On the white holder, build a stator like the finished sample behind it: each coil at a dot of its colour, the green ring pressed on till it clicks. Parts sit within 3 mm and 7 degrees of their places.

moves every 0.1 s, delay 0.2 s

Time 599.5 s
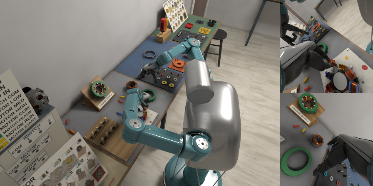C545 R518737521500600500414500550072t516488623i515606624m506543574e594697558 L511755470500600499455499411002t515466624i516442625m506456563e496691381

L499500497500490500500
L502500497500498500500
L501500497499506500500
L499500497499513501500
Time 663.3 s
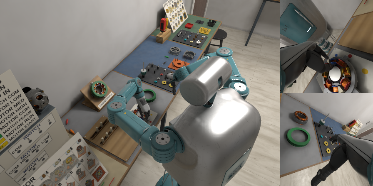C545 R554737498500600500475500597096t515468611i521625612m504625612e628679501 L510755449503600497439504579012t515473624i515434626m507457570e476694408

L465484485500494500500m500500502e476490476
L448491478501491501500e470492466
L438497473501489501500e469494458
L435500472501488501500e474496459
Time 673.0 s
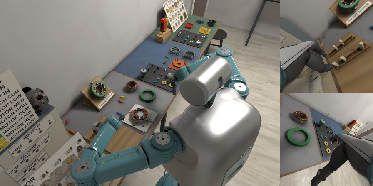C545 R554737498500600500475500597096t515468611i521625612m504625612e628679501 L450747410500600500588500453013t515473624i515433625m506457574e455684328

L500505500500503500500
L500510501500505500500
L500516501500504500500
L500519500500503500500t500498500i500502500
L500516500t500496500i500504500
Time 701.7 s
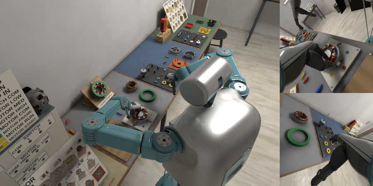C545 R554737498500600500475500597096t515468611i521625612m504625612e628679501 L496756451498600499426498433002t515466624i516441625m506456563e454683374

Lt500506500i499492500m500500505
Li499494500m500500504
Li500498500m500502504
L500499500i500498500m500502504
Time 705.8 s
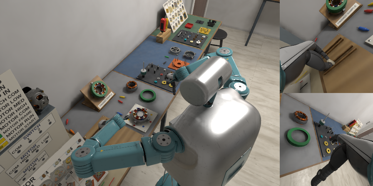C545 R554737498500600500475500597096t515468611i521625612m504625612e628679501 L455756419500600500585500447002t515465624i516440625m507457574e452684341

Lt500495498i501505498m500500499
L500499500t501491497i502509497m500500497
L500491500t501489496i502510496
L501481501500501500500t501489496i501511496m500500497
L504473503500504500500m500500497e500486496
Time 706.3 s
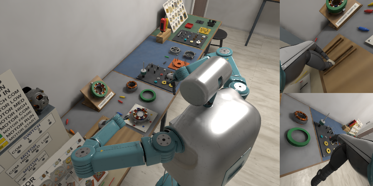C545 R554737498500600500475500597096t515468611i521625612m504625612e628679501 L455756419500600500585500447000t515464624i516441625m507457573e452684341

L509469507500509500500m500500497e500485497
L522477516499521500500i502510497m500500497
L534489526499532500500
L543497533500541500500m500500497
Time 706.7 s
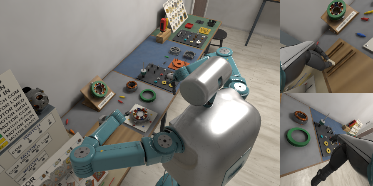C545 R554737498500600500475500597096t515468611i521625612m504625612e628679501 L457745421500600500581500442000t515463624i516442625m507456569e452680339

L547499537500546500500
L549500538500548500500e498491535
L550500539501548499500t501490497m500500497
L551500539501548499500
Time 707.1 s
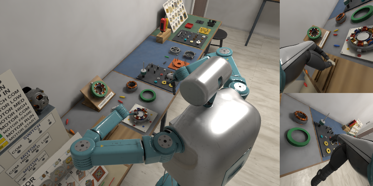C545 R554737498500600500475500597096t515468611i521625612m504625612e628679501 L474742434499600499538499407000t515463624i516441625m507456566e451678347

L550500538500547499500
L546500536500545499500m500499499
L542500533501541499500
L535500527501533499500
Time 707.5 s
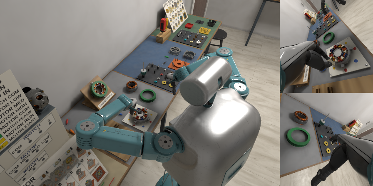C545 R554737498500600500475500597096t515468611i521625612m504625612e628679501 L495743450499600499469499405000t515463624i516442625m507456563e452674367

L527501521501526499500
L518501514501518500500
L511502508501511500500
L505501503
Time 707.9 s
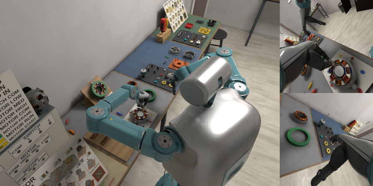C545 R554737498500600500475500597096t515468611i521625612m504625612e628679501 L510742462500600500427500432000t515463624i516442625m507455563e458677386

hold
hold
hold
hold
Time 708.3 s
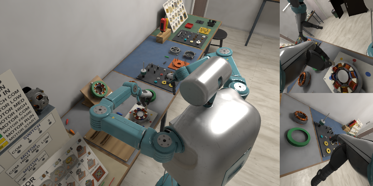C545 R554737498500600500475500597096t515468611i521625612m504625612e628679501 L513743464500600501420500439000t515463624i516442625m507455563e460680389

L499505499501500498500
L498510498502500496500
L498511499502500497500e498509495
L498509500e500504499
L498507499e500503500
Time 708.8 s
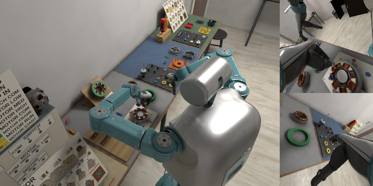C545 R554737498500600500475500597096t515468611i521625612m504625612e628679501 L513745463503600502420503439000t515463624i516442625m507455563e459682388

L497505497t502490497e498503497
L497504498e499502498
L498505499500500499500e500503499
L500509499
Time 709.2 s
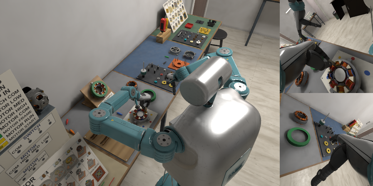C545 R554737498500600500475500597096t515468611i521625612m504625612e628679501 L512748463504600503421505439000t515463624i516442625m507455563e459684387

L500512499501500499500
L499513500502500498500
L499512500502500498500t502492498i501508498
L500509499501500498500t500497499i500503499
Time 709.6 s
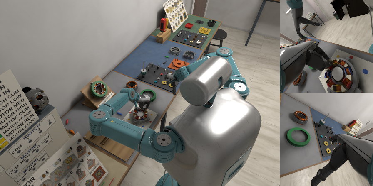C545 R554737498500600500475500597096t515468611i521625612m504625612e628679501 L512752462505600503420506440000t516463624i516442625m507455563e459686387

L500505500t500501500i500499500
Lt500501500i500499500
Lt500502500i500498500
Lt500503500i500498500
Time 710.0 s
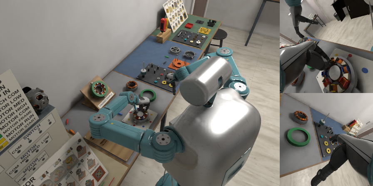C545 R554737498500600500475500597096t515468611i521625612m504625612e628679501 L512755462507600505421509440001t516464624i516441625m507455563e459690385

Lt500507500i500494500m500500502
Lm500502504
Lt499506500i499496500m500501507
R499500500t500498497i500502497m500503498 L499498500t499506501i499499500m499501507
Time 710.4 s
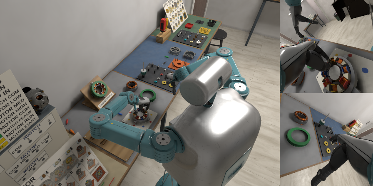C545 R554737498500600500475500597096t515468611i521625612m504625612e628679501 L512756462507600505421509440006t516467624i516438625m507455563e459690385

R492503501 L498491499t499506501m499500506
R482506502500501499500i500502498 L496481497m500500502
R466510504500503498500 L486470490500500501500t500501500m500500502
R453514505500504498500 L473463482499500502500t500499500m500500502e488478475
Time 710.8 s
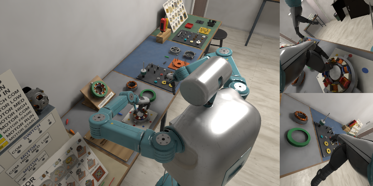C545 R553737498500600500475500597096t515467609i521626610m504627611e627679501 L511754462507600505421509440013t515473624i515434626m506457571e458689385

R445517505501504498500 L461463474498500502500e487478466
R444518506501503498500 L455465469497500502500m500499502e488482459
R454519505501503499500 L452466467497500502500m500499501e491486460
R467519504501502499500 L453469468497501503500e494488463
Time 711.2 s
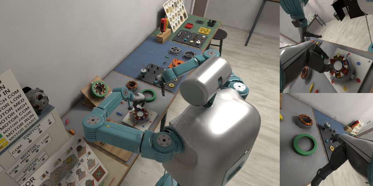C545 R535743500504600500481501598096t515466608i521627609m504628610e607683500 L501740455505600504421506439013t515473624i515434626m506457573e454681375

R482517502 L460473473e497490470
R493512501 L468478478498500502500
R499507500500500501500 L477484485
L486491490
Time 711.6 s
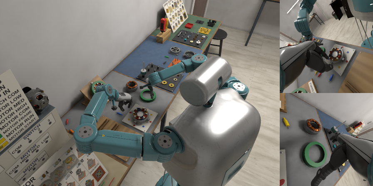C545 R520750502506600500483501599096t515466608i521627609m504628610e592687495 L482727442502600502420502440013t515473625i515434626m506456574e451676359

L493496496
hold
L500500500
hold
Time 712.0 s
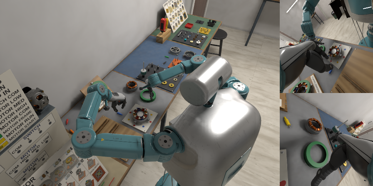C545 R520752502506600500483501599096t515466608i521627609m504628610e591688494 L475722437500600501420501439013t515473625i515434626m506456574e451675354

hold
R500505501
R499511501
R499518501
R499521500
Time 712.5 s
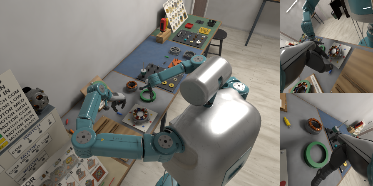C545 R520753502506600500483501599096t515466608i521627609m504628610e591688494 L475722437500600500420500439013t515473625i515434626m506456574e451674355

R500522500
R500520500t500501502i500498502m500497502e498509498
R500515500t500507506i500492507m500492507e498505498
R500510500t500511508i500488509m500488509
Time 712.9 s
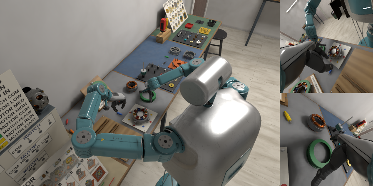C545 R520761502506600500483501599096t515466608i521627609m504628610e590693493 L475722437500600500420500439013t515473625i515434626m506456574e451674355

R500505500t500511507i500487509m500488509
Rt500507505i500502498m500488508
Rt500504503m500488507 L500500500
Rt500503502i500507495m500488504
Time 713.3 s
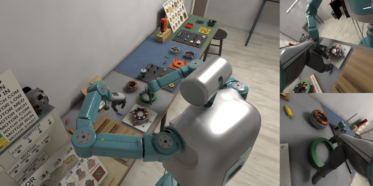C545 R520766502506600500483501599096t515476616i521617618m504617619e590695492 L475722437500600500420500439013t515473625i515434626m506456574e451674355

Rt500504502m500501499
Ri500497502m500499500
Rt500500499i500495503m500498501
Rt500500499i500492505m500493502
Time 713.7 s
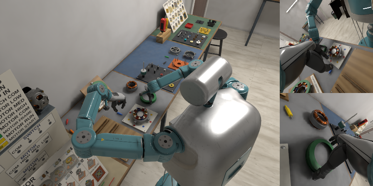C545 R520766502506600500483501599096t515480619i521623613m504607624e590695492 L475722437500600500420500439013t515473625i515434626m506456574e451674355

Rt500502500
Rt500504501
Ri500498501m500497501
Rt500504502m500496501
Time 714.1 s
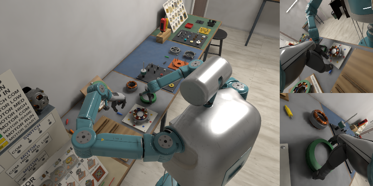C545 R520766502506600500483501599096t515481619i521616618m504606625e590695492 L475722437500600500420500439013t515473625i515434626m506456574e451674355

Rt499505502i500498501m500495501
Rt499506502i500497501m501493501
R500501500t499507502i500496502m501492501
Rt499507502i500496502m501491501
